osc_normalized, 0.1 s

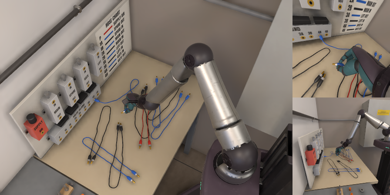R 563 -266 57, 34 19 -92, 50 -87 0, 1, tips 16 35 124, 16 58 125, 7 45 63, -10 43 56, -22 42 51. Base. Camera 245 507 1280, 16 -57 -80, -96 -27 0

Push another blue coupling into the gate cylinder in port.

[-0.029, -0.024, -0.025, 0.017, -0.050, -0.099, 1.00, -0.006, -0.025, 0.012, -0.006, 0.031, 0.012, 0.000, 0.000, 0.000, 0.000, 0.000, 0.000, 0.000, 0.000, 0.000, 0.000, 0.000, 0.000]
